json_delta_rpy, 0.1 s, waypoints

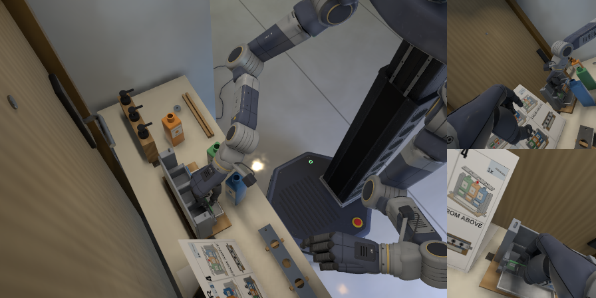R 575 -3 98, 8 19 -98, 99 -10 6, 0, tips 15 39 124, 17 51 125, 6 45 63, -10 43 56, -22 42 51. L 438 265 254, 44 -37 -82, -63 53 -57, 26, tips 15 -19 124, 15 -75 125, 6 -43 74, -10 -41 66, -21 -39 60. Base. Camera 707 345 1058, -23 -44 -87, -87 49 -1

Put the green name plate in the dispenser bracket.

{"right": {"position": {"x": 0.3, "y": -1.7, "z": -1.8}, "rotation": {"roll": 1.4, "pitch": 0.0, "yaw": -0.1}, "thumb": {"thumb_x": 4.5, "thumb_y": 20.1, "thumb_z": -8.1}, "index": {"index_x": 3.8, "index_y": -19.7, "index_z": -9.0}, "middle": {"middle_x": 0.0, "middle_y": -0.7, "middle_z": -0.1}, "ring": {"ring_x": -0.1, "ring_y": 0.3, "ring_z": -0.2}, "little": {"little_x": 0.7, "little_y": -0.9, "little_z": 0.7}}, "left": {"position": {"x": -0.3, "y": -0.8, "z": 0.3}, "thumb": {"thumb_x": 0.0, "thumb_y": 0.2, "thumb_z": 0.0}, "index": {"index_x": -0.5, "index_y": -0.4, "index_z": -0.2}, "middle": {"middle_x": 0.0, "middle_y": 0.0, "middle_z": 0.4}, "ring": {"ring_x": 0.0, "ring_y": -0.1, "ring_z": 0.0}, "little": {"little_x": 0.3, "little_y": 0.0, "little_z": 0.4}}, "base": {"forward": -0.3, "left": -0.2, "turn_left": 0.0}}
